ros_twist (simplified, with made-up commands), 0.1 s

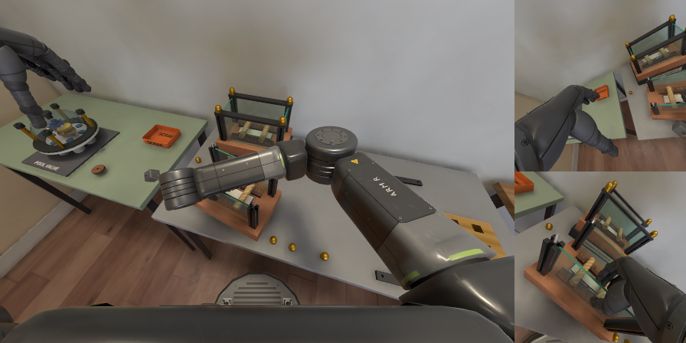R 368 125 167, 4 -3 -100, 94 -33 4, 28, tips 15 24 125, 21 68 125, 4 67 125, -13 66 122, -28 68 110. L 372 359 472, 0 0 -100, -100 0 0, 96, tips 15 12 123, 21 -106 124, 4 -106 125, -13 -107 122, -28 -104 102. Base. Head 0 51. Camera 69 4 649, 62 0 -79, 0 -100 0

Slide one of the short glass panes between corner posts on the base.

right_twist: {linear: {x: -0.002, y: 0.001, z: 0.133}, angular: {x: 0.00, y: 0.00, z: 0.00}}
right_gripper: {position: 0.034}
right_thumb: {thumb_x: 0.000, thumb_y: 0.000, thumb_z: 0.000}
right_index: {index_x: 0.000, index_y: 0.000, index_z: 0.000}
right_middle: {middle_x: 0.000, middle_y: 0.000, middle_z: 0.000}
right_ring: {ring_x: 0.000, ring_y: 0.000, ring_z: 0.000}
right_little: {little_x: -0.002, little_y: 0.027, little_z: 0.002}
left_twist: {linear: {x: 0.000, y: 0.000, z: 0.000}, angular: {x: 0.00, y: 0.00, z: 0.00}}
left_gripper: {position: 0.096}
left_thumb: {thumb_x: 0.000, thumb_y: 0.000, thumb_z: 0.000}
left_index: {index_x: 0.000, index_y: 0.000, index_z: 0.000}
left_middle: {middle_x: 0.000, middle_y: 0.000, middle_z: 0.000}
left_ring: {ring_x: 0.000, ring_y: 0.000, ring_z: 0.000}
left_little: {little_x: 0.000, little_y: 0.000, little_z: 0.000}
cmd_vel: {linear: {x: 0.000, y: 0.000}, angular: {z: 0.00}}
head: {pan: 0.00, tilt: 0.00}
